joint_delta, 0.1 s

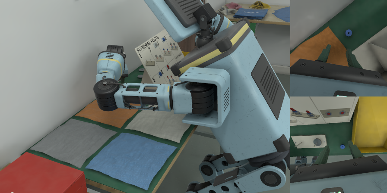R joints 23 82 43 139 110 -116 39, 294 -393 131, -1 1 -100, 20 -98 -1, 61. L joints 120 19 -77 88 -101 85 -160, 587 17 67, 20 -22 -96, -74 -67 0, 50. Torso joints 291. Base. Camera -214 1161 721, 43 -78 -46, -88 -47 -4

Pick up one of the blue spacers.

R500499500500500500500500 L493464489467486487503497 B500500500
